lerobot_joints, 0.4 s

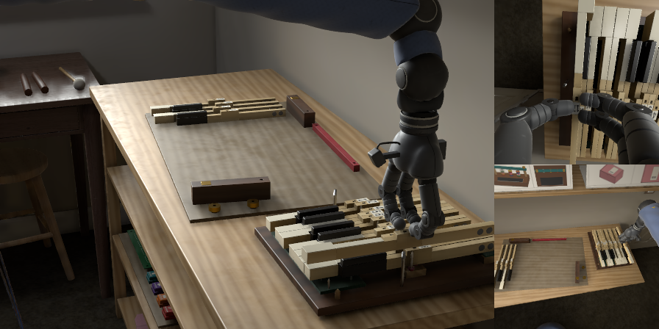R joints 109 53 -136 52 -72 27 -1, 828 -818 105, 0 -1 -100, 1 100 -1, 6, tips 0 -15 160, 15 13 160, -15 13 161. Torso joints 678. Base. Camera 173 -1884 714, 30 88 -37, 94 -33 -1
{"j1.pos": 109.1, "j2.pos": 52.6, "j3.pos": -135.7, "j4.pos": 51.6, "j5.pos": -72.4, "j6.pos": 26.9, "j7.pos": -0.6, "grip.pos": 4, "thumb_x.pos": 0.0, "thumb_y.pos": -14.9, "thumb_z.pos": 159.5, "index_x.pos": 15.2, "index_y.pos": 13.2, "index_z.pos": 160.3, "middle_x.pos": -15.2, "middle_y.pos": 13.2, "middle_z.pos": 160.5, "t1.pos": 677.9, "forward.pos": 0.0, "left.pos": 0.0, "turn_left.pos": 0.0}

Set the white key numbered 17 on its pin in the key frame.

{"j1.pos": 108.2, "j2.pos": 53.5, "j3.pos": -132.6, "j4.pos": 53.0, "j5.pos": -71.5, "j6.pos": 22.4, "j7.pos": 0.7, "grip.pos": 0, "thumb_x.pos": 0.0, "thumb_y.pos": -6.9, "thumb_z.pos": 154.4, "index_x.pos": 15.2, "index_y.pos": 7.2, "index_z.pos": 157.3, "middle_x.pos": -15.2, "middle_y.pos": 6.3, "middle_z.pos": 156.6, "t1.pos": 678.0, "forward.pos": 0.0, "left.pos": 0.0, "turn_left.pos": 0.0}
